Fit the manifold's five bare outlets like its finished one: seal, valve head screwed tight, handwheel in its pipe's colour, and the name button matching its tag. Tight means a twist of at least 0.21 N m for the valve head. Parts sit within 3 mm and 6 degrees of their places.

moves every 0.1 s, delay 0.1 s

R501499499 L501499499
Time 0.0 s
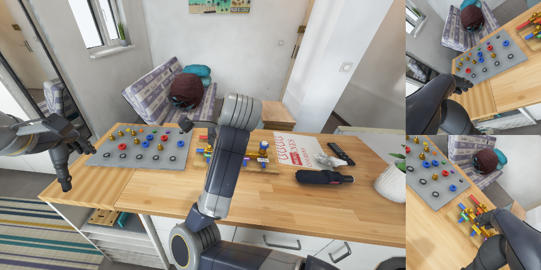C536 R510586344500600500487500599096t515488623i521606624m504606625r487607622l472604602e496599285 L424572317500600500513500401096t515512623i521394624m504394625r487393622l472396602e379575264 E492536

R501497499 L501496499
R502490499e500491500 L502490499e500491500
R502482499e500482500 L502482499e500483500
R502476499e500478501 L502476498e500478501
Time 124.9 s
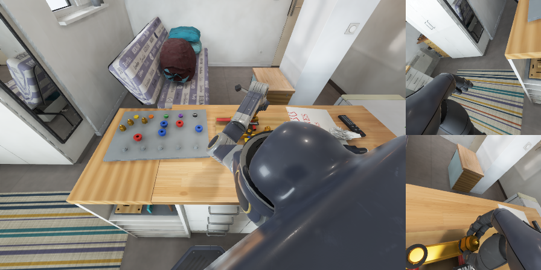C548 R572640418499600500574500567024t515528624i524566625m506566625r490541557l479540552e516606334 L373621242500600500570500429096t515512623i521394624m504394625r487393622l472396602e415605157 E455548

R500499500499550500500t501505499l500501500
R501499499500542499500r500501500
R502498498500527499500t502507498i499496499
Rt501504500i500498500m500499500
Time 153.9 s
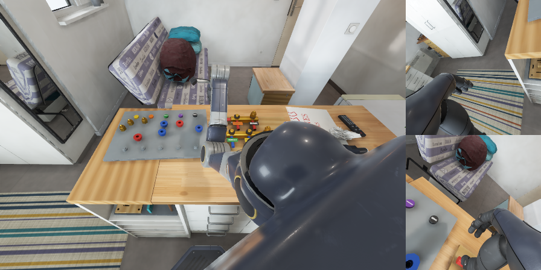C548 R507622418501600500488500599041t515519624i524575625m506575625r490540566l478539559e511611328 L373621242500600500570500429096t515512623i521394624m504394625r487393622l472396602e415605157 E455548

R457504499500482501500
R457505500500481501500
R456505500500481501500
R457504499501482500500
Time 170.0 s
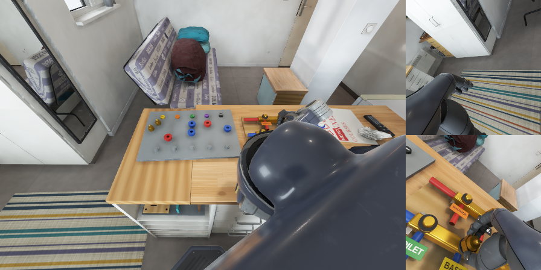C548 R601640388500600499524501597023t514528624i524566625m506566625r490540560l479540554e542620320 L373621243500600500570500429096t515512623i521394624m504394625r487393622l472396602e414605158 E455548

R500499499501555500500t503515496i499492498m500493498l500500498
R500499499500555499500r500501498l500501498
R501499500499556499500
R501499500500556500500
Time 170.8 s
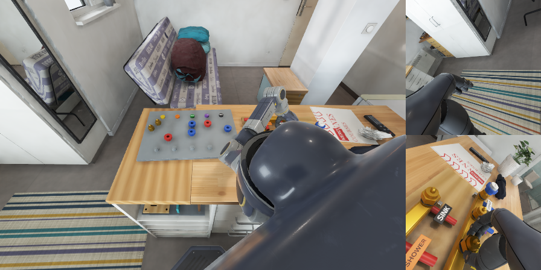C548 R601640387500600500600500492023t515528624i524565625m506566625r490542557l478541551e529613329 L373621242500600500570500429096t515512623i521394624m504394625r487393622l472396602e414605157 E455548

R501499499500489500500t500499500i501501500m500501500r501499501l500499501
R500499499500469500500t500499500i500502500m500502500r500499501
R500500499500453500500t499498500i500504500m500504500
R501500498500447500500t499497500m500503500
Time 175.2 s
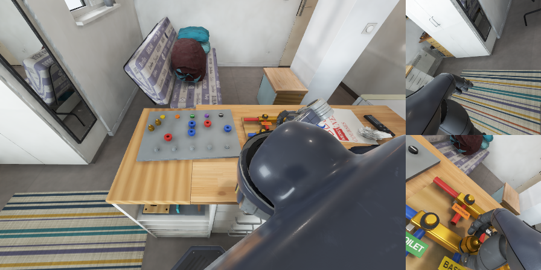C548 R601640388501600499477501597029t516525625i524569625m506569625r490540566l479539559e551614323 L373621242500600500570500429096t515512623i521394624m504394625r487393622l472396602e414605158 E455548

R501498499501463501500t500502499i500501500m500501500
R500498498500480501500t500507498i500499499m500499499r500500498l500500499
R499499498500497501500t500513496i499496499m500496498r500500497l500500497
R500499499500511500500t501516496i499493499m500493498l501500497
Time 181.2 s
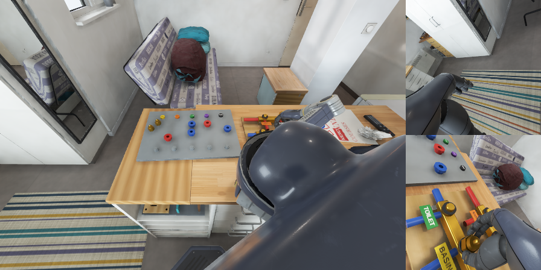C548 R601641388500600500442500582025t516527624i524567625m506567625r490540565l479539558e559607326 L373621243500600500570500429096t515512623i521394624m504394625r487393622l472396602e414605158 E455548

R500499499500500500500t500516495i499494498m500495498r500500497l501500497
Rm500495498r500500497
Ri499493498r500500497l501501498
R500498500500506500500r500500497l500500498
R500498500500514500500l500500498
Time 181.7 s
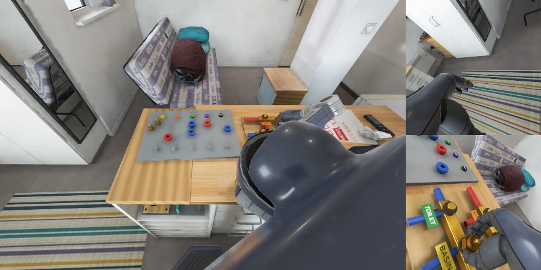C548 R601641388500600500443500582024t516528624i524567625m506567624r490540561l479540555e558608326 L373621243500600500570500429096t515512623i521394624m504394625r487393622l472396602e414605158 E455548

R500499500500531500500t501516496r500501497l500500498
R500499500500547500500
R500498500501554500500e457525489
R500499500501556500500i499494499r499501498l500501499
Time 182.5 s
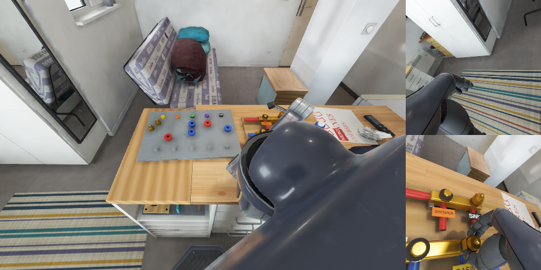C548 R601641388499600500569501572023t515529624i523567625m506567624r490541556l478541551e532621320 L373621242500600500570500429096t515512623i521394624m504394625r487393622l472396602e414605158 E455548

R502499499500556499500t503512497
R502499499500553499500m499495499
R502498499500538499500t502511497
R501498499499520500500t501509498i500496499m500497499
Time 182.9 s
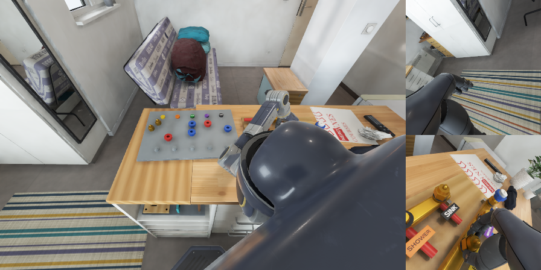C548 R601641388500600501600500501024t516528624i523567625m506567625r490543556l478542551e529614328 L373621242500600500570500429096t515512623i521394624m504394625r487393622l472396602e415605157 E455548

R501498498500503500500t500503499i500499499m500499499
R501498498500489500500t500499500i500501500m501501500
R501499498500469500500t500499500i500503500m500503500
R501499499500453500500t500498500i500504500m500504500
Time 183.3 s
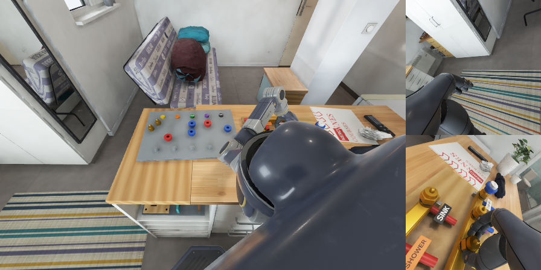C548 R601641388500600500600500505027t516526624i523568625m506567624r490543556l478542551e528616326 L373621242500600500570500429096t515512623i521394624m504394625r487393622l472396602e414605157 E455548

R500499498500446500500t500498500
R500500499500445500500t500498500m500501500
R501500500500445500500t499497499r500499502l500499501
R501500500501444501500t499498500m500500501r500497503l501497503
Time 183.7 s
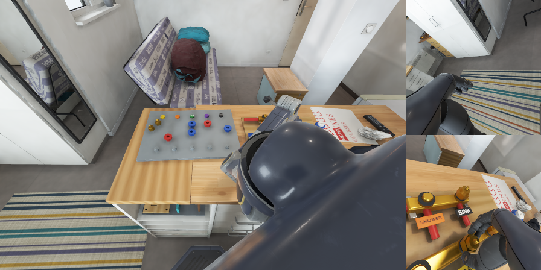C548 R601641388500600499566501575032t516524624i524571625m506571624r490543556l478542551e534620320 L373621242500600500570500429096t515512623i521394624m504394625r487393622l472396602e414605158 E455548

R500499500501444501500t499498500m500501501r500498506l501498505
R500499499501444500500t499504500i500497500m500497500r500499509l501499508
R500499499501444501500t500505500i500496500m500495500r500500507
R501499499501448501500
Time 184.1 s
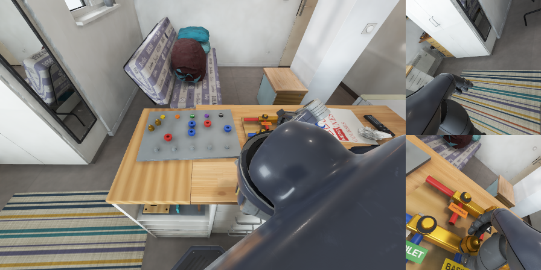C548 R601641388501600499487501599031t515524624i524570625m506570625r490540564l479539558e550614324 L373621242500600500570500429096t515512623i521394624m504394625r487393622l472396602e414605158 E455548

R501498499501463501500t500499500i500501500m500501500l500500501
R500498499501480501500t500506499i500499500m500499499r500500499l500500499
R499499498501496500500t501512497i499496499m500496498r500500497l500500497
R499499499501511500500t501517495i499492498m500492497
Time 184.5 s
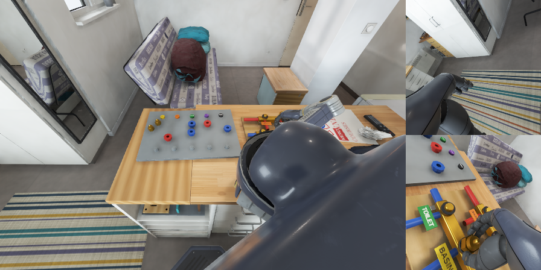C548 R601641388500600500444500583026t515527624i524568625m506567625r490540566l479539559e558608326 L373621242500600500570500429096t515512623i521394624m504394625r487393622l472396602e414605158 E455548

R499499499500530500500m500493498r500500497l501500497
R499499499500547500500t502515496r500500497l501501498
R499499499500554500500i499493499l501501498
R500499499501555500500r500500497l500500498
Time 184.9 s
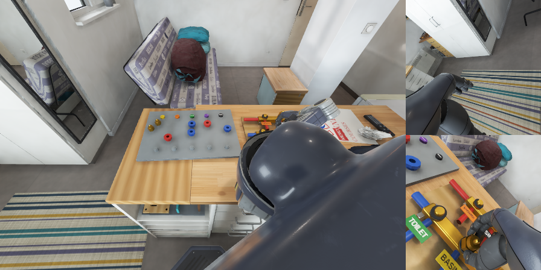C548 R601641387500600499493501600023t514528624i523567625m506566624r490540562l479540556e545617322 L373621243500600500570500429096t515512623i521394624m504394625r487393622l472396602e414605158 E455548

R500499499501555500500t503515496l500500498e463513492
R500499499500556500500r500501497l500500498
R500499500500556500500
R501499500500555499500t503514496r500501498l500501498
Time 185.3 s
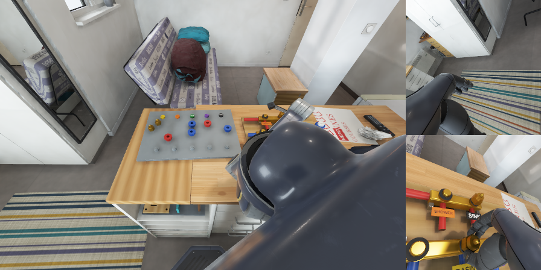C548 R601641387499600500570501572023t514529624i523567625m506566625r490541559l479540553e531620320 L373621243500600500570500429096t515512623i521394624m504394625r487393622l472396602e414605158 E455548

R501499500500555499500
R501499499500553499500t503513496i499494498r499501498
R501498499500538499500t503513497l500501499
R501498500500521499500t502510498i500495499m500496499r500501499
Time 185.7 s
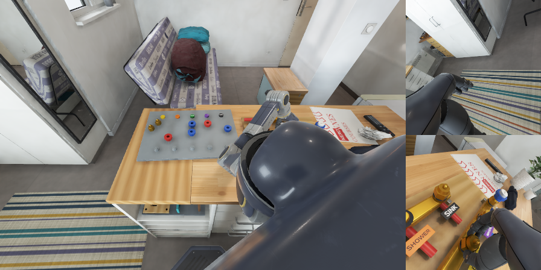C548 R601641387500600500600500502023t515528624i523567625m506566625r490542557l478541551e528614328 L373621242500600500570500429096t515512623i521394624m504394625r487393622l472396602e414605157 E455548

R501498499500504500500t500503500i500498500m500499500r500500501
R501498499500489500500t500500499i500501500m500501500r501499501l500499501
R501499499500469500500t500499500i500503500m500502500
R500500499500453500500t499498500i500504500m500504500
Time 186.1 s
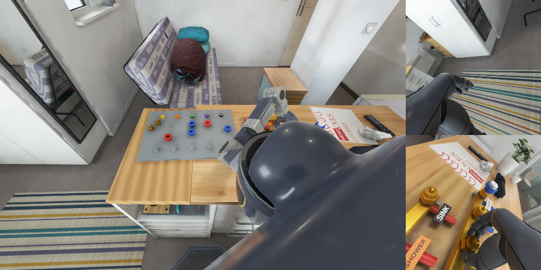C548 R601641388500600500600500505026t516526624i524567625m506567625r490541557l478541551e528616326 L373621242500600500570500429096t515512623i521394624m504394625r487393622l472396602e414605157 E455548

R501500498500447500500t499497500
R501499499500445500500
R501499499500445500500t500498500m500502500r499500503l500500502
R501500499500445500500t500498500r499499504l501498503
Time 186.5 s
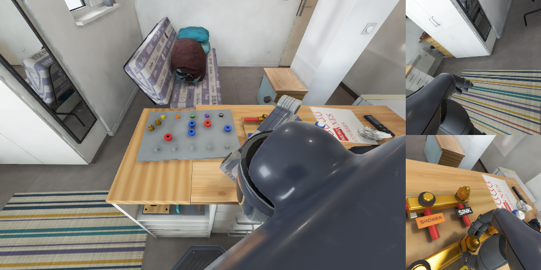C548 R601641388500600499565500576032t515524624i524571625m506570625r491541557l478541552e534620320 L373621242500600500570500429096t515512623i521394624m504394625r487393622l472396602e414605158 E455548

R500500500501445501500l501499505
R500499500501445501500t500504500i500496500m500496500r500499507l501499506
R501499499500445501500i500495500
R501499498500448501500m500496500r500500504
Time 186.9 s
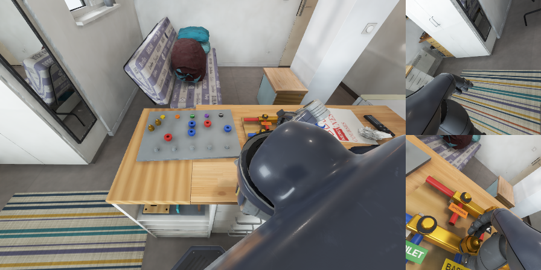C548 R601641388501600499487501599030t515524624i524569625m506569625r490540564l479539558e550614324 L373621242500600500570500429096t515512623i521394624m504394625r487393622l472396602e414605158 E455548

R501499498501462501500i500500499m500501500
R500499499501480501500t501507498i500498499m500499499r500501498l500500499
R500499499500497501500t501513496i499495498m500496498r500500497l500500497
R500498499500511500500t501515496i499493499m500494498r500500497l501500497
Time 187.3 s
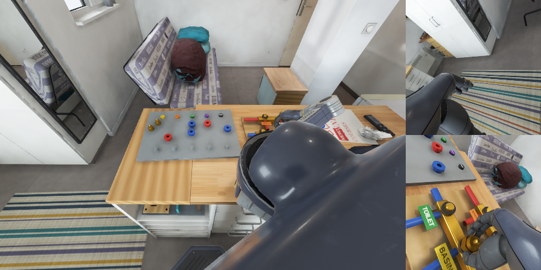C548 R601641388500600500444500583025t516527624i524567625m506567624r490540565l479539559e558607326 L373621243500600500570500429096t515512623i521394624m504394625r487393622l472396602e414605158 E455548

R499499499500531500500t501515496i499492498m500494498r500500497
R499499499500547500500r500500497l501501498
R499499499500554500500t502515496r500500497l500500498
R500499499501555500500m499494499r500500497l500500498
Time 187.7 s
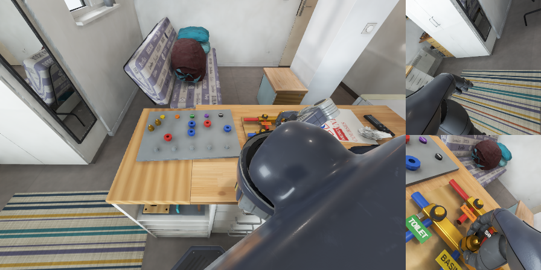C548 R601641388500600499493501600023t514528624i524566625m507566624r490540561l479540556e544617322 L373621243500600500570500429096t515512623i521394624m504394625r487393622l472396602e414605158 E455548

R500499499501555500500r500500497l500500498
R500499499500556500500
R501499499500556500500t504515496m500494498r500501498l500501498
R501499499500555499500
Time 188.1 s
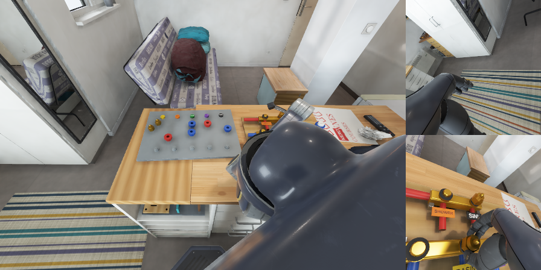C548 R601641388499600500569501572022t514529624i524566625m506566625r490540559l479540553e532621320 L373621242500600500570500429096t515512623i521394624m504394625r487393622l472396602e414605158 E455548

R501499499500556499500
R501499499500553499500r500501499l500501499
R501498499500538499500
R501498499500522499500
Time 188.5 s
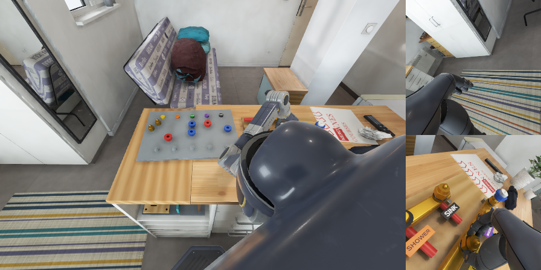C548 R601641387500600500600500502023t515528624i524566625m506566624r490541557l478541552e528614328 L373621242500600500570500429096t515512623i521394624m504394625r487393622l472396602e414605157 E455548

R501498499500510500500r499501499l500501499
hold
hold
hold
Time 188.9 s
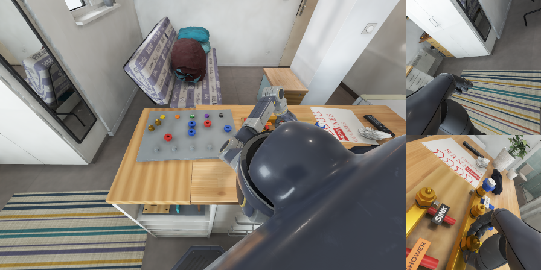C548 R601641387500600500599500489023t515528624i524566625m506566624r490542556l478542551e529612330 L373621242500600500570500429096t515512623i521394624m504394625r487393622l472396602e414605157 E455548

R501498499500494500500t501507498i499496499m500497499
R501498499500485500500t500499500i500499500m500499500
R501499499500469500500t500499500i500502500m500502500
R500499499500454500500t499498500i500503500m500503500
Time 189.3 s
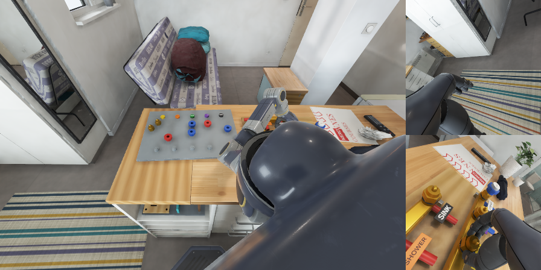C548 R601641388500600500599500514025t516526624i524566625m506566625r490542556l478542551e528616326 L373621242500600500570500429096t515512623i521394624m504394625r487393622l472396602e414605157 E455548

R500499498500447500500t499498500i500504500m500504500
R501500498500445500500
R501500499500445500500t500498500i500501500m500502500r500499502l500499502
R500500500500445501500t500498500i500501500m500502500r501497503l500499503
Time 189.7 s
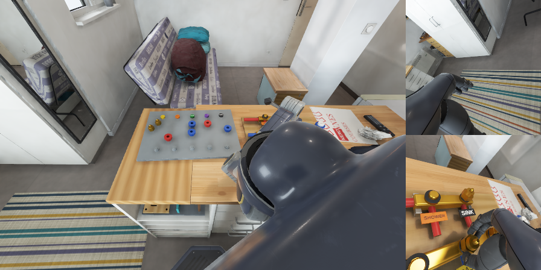C548 R601641388501600499557500582031t515524624i524570625m506570625r490542556l478542551e534621320 L373621242500600500570500429096t515512623i521394624m504394625r487393622l472396602e414605158 E455548

R500500500500445501500t500498500r500499506l501498505
R501500499501445501500t500504501i500498501m500497501r500500508l501498507
R500500499501445501500i500497501
R500500498500448501500i500496500m500496500r500500504
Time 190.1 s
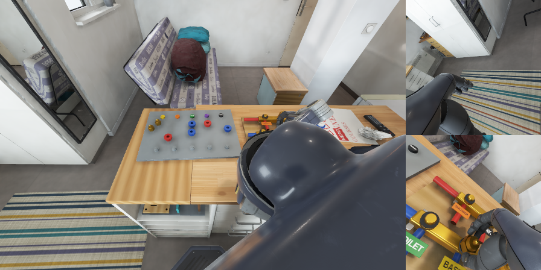C548 R601641388501600500477500597029t515525625i524569626m506569625r490540565l479539559e550614324 L373621242500600500570500429096t515512623i521394624m504394625r487393622l472396602e414605158 E455548

R500499498500463501500t500503499i500499499m500500499r500500501
R500499499500480501500i500498500m500498500
R500499499500497501500t499502499
R500498499500511501500t500506499i499499500m500498500
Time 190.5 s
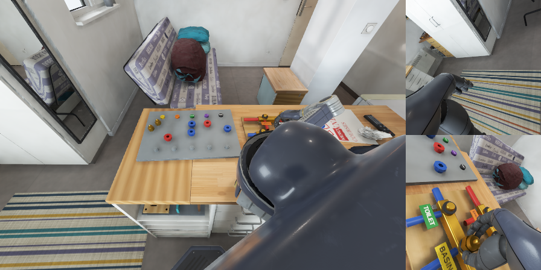C548 R601641388501600500445500584026t516526624i524567626m506567625r490540566l479539559e558608326 L373621243500600500570500429096t515512623i521394624m504394625r487393622l472396602e414605158 E455548

R499499499500526500500t500513497i499496498m500496498r500500497l500500498e476516497
R499500499500539500500t502517495i499494498m500494497l501500497
R499499499500545500500t503515496m500496498r500500497
R500499499500546500500t503515496m500496499r500500497l501501498
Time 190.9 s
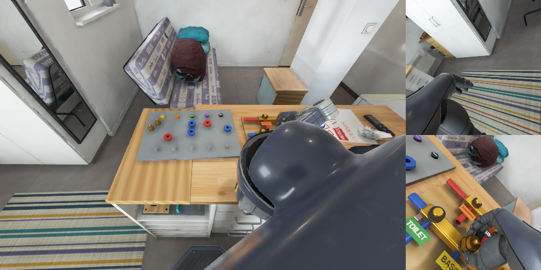C548 R601641388500600499494501600023t514528624i524567625m506566624r490540563l479539557e546616323 L373621243500600500570500429096t515512623i521394624m504394625r487393622l472396602e414605158 E455548

R500499499501547500500m500495498l501500498
R500499499501544500500t503515496r500500497l500500498
R500499500500532499500t504514496r500500497l500500498
R500499500500520499500
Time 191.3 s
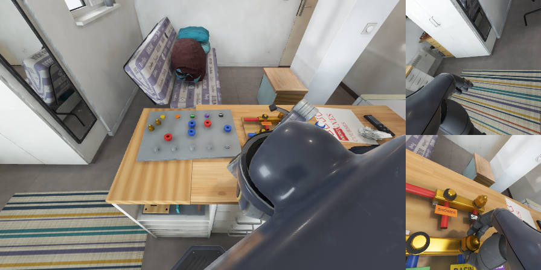C548 R601641387500600500553500585023t514529624i524567625m506566625r490540560l479540554e535621320 L373621243500600500570500429096t515512623i521394624m504394625r487393622l472396602e414605158 E455548

R500498500500510500500t504513497m500495499r500501497l500501498
hold
Rl500501498
R500499500t503512497m500496499r500501499
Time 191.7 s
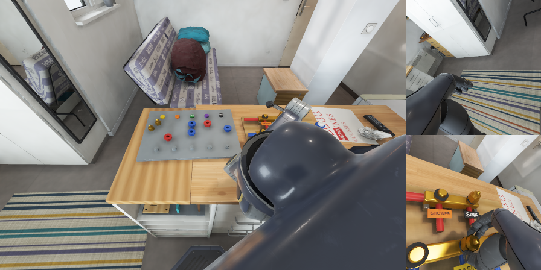C548 R601641387500600500560500580023t515528624i524567625m506566625r490541557l478541552e534621320 L373621243500600500570500429096t515512623i521394624m504394625r487393622l472396602e414605158 E455548

Rt502509498i499496499m500498499
R500498500500499500500t501503500i500499500m500499500
R500498500500498500500t500499500i500501500m500501500r500499501l500500501
R500499500501494500500t500498500i500502500m500502500
R500499500500488500500t500497500i500504500m500503500
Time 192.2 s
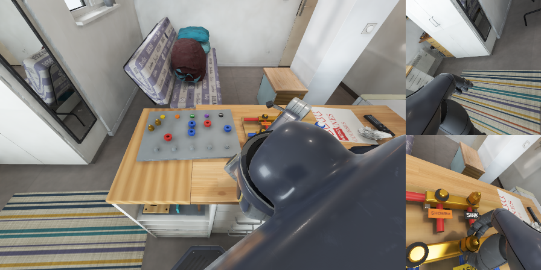C548 R601641388500600500556500583027t515526625i524568625m506567625r490541557l478541552e534621320 L373621242500600500570500429096t515512623i521394624m504394625r487393622l472396602e414605158 E455548

R500499499500476500500t501497500i500504500m500504500
R500500498500465500500t500506500i500496500m500496500r500500509l501498507
R501500498500460500500i500489500
R501500498500460501500
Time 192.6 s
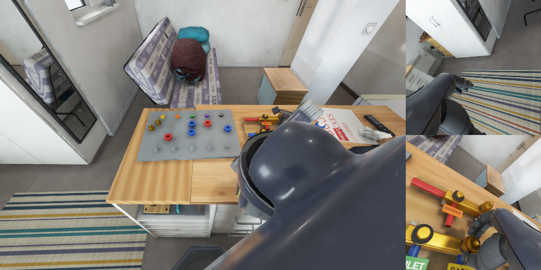C548 R600641388501600500512500599025t515526625i524566625m506567626r491540564l479539558e542618321 L373621242500600500570500429096t515512623i521394624m504394625r487393622l472396602e414605158 E455548

R501500499500470501500t500501499i500495500m500501500
R501500499500482500500t500515495i499496498m500494497r500500499
Rt502528490i498491496m500488495r500500497l500500498
Rt503537485i497485494m500483493
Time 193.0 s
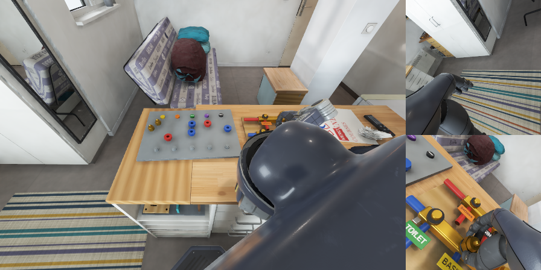C548 R600641388501600500481500598022t516528624i524564625m506566625r490540565l479539559e549615323 L373621243500600500570500429096t515512623i521394624m504394625r487393622l472396602e414605158 E455548

Rt502532488i497486495m500485494r500500497l501500497
Rt502533487i497485495m499484494r500500497
R501499499500509500500t502534486l501501498
R501499499500522500500m499484493r499500497l500500498
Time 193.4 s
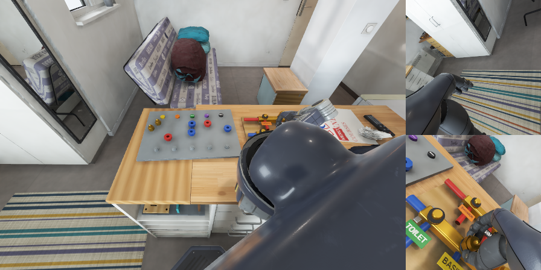C548 R600641388500600500486500599021t517529624i523564625m506565625r491540562l479539556e548615323 L373621243500600500570500429096t515512623i521394624m504394625r487393622l472396602e414605158 E455548

R501499500500537500500i498484494l500500498e471512494
R501499500500549500500r500500497l500500498
R501499500501550500500
R501499499501547499500i497485495r500501497l500501498
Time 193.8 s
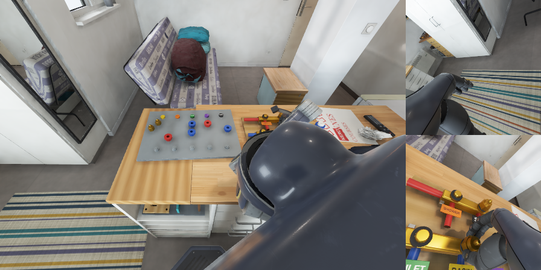C548 R601641388500600500549500587021t516529625i524563625m506566625r490540559l479540553e535620320 L373621242500600500570500429096t515512623i521394624m504394625r487393622l472396602e414605158 E455548

R502499499500542499500
R502499499500538500500t501531488i498487496m500485494
R502499498500533500500t501524492i498490497m500488496r500501499l500501499
R502499498500529500500m499487495
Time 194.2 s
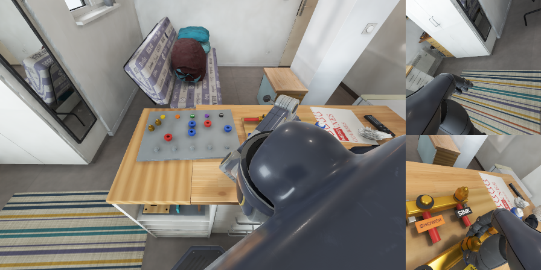C548 R601641388500600501589500546021t513529624i524563625m507567626r490541557l478541552e529619322 L373621242500600500570500429096t515512623i521394624m504394625r487393622l472396602e415605157 E455548

R502499497500525500500t504526491m499486494r500502499l500501499
R502499497499522500500t506530489i498489496m499484493
R502499496499520500500t508533487i498487495m499482492
R502499496500517500500t510534486m499481492
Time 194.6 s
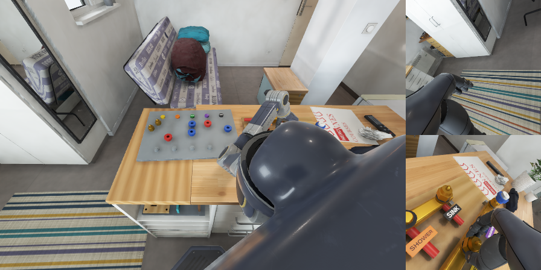C548 R601641388501600500599499514020t510529624i524561625m507567626r490543556l478542551e528616326 L373621242500600500570500429096t515512623i521394624m504394625r487393622l472396602e415605157 E455548

R502499495500515500500t511534486
R502498495499513501500t513534486
R502498495499511501500
R502499494500508500500t514534486m497480491
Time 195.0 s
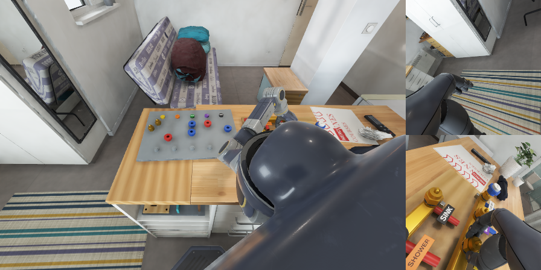C548 R601641388500600500600500495020t509529624i525560624m508567626r490543556l478542551e528613329 L373621242500600500570500429096t515512623i521394624m504394625r487393622l472396602e414605157 E455548

R501498494500505500500
Rt515535485
hold
hold
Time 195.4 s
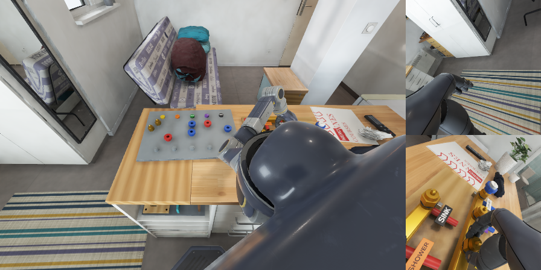C548 R601641388501600501600499492020t511529624i525560624m508568626r490543556l478542551e528612329 L373621242500600500570500429096t515512623i521394624m504394625r487393622l472396602e414605157 E455548

R500498498500500500500t515534485
hold
hold
hold
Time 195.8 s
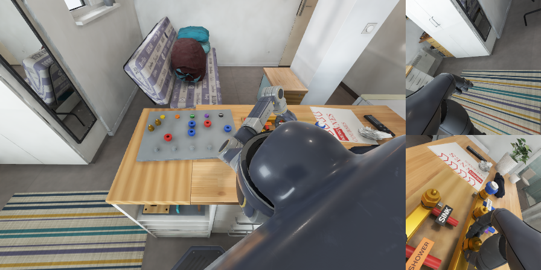C548 R601641389501600501600499493019t513530624i525560624m507568626r490543556l478542551e528612329 L373621242500600500570500429096t515512623i521394624m504394625r487393622l472396602e414605157 E455548

R500499499500500500500
Rt515534485i497489496m498479490
Rt512534485i497488496m498477490
Rt493518492m499482493
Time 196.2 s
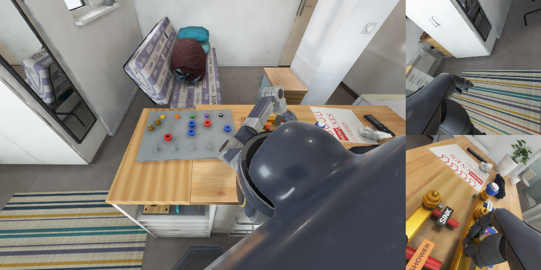C548 R601641389502600501600498493000t527551617i523558624m506562624r490543556l478542551e528612329 L373620242500600500570500429096t515512623i521394624m504394625r487393622l472396602e414605157 E455548

Ri498488496m499485494
Ri498487495m499486494
Rt493511494m499485493
Ri498487495m499484493
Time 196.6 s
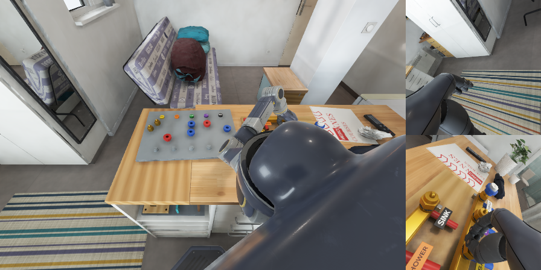C548 R601641389502600501600498493000t526553617i522558624m507561625r490543556l478542551e527612329 L372621242500600500570500429096t515512623i521394624m504394625r487393622l472396602e413605157 E455548

Rt496506496i499490497m499486494r499500501l500500501
Rt493491502i500501500m499497498r500499504l500500503
Rt490472506i501513502m500508500r500497508l501498506
Rt489466506i501517502m500512500r500498505l501498507
Rt487464507i501513501m500512500
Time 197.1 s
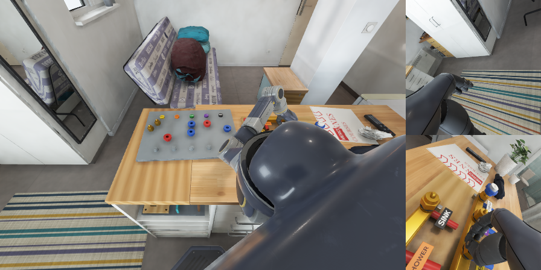C548 R601640390502600502600498493013t524541619i523569626m506568625r490540562l479540556e527612330 L372621242500600500570500429096t515512623i521394624m504394625r487393622l472396602e414605157 E455548

Rt486468504m500507500r500500502l500499503
Rt495489501m500501500
Rt501501501r500500502
R502500498t503507501i500499500r500500502
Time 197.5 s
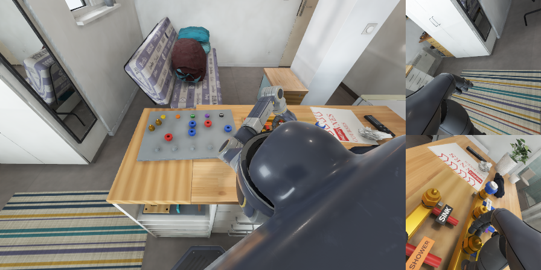C548 R601641389501600501600499493046t513514623i523575626m506574625r490540564l478539559e528612330 L373621242500600500570500429096t515512623i521394624m504394625r487393622l472396602e414605158 E455548

R501499496500502501500
R501495495
R501489496499501500500t500502500i500499499
R499480498t500501500
